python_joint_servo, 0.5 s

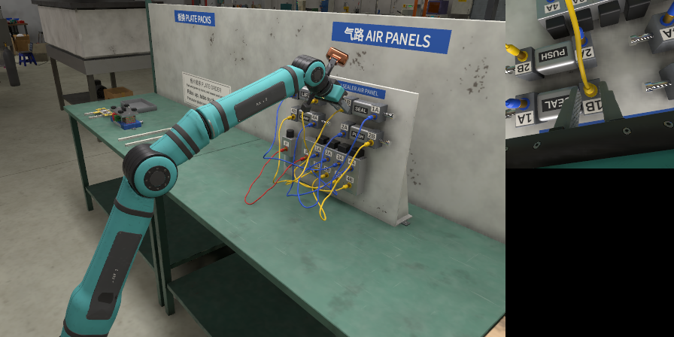R joints -15 22 51 6 57 -7, 970 267 1239, 72 28 -63, -37 93 0, 28. Base. Camera 318 -902 1597, 25 88 -41, 96 -28 0
arm.servo_j([-0.267, 0.379, 0.882, 0.098, 0.993, -0.126])
arm.gripper.move(0.028)
base.move(0.000, 0.000, 0.000)

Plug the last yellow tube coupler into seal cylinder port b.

arm.servo_j([-0.258, 0.285, 0.924, 0.103, 1.047, -0.129])
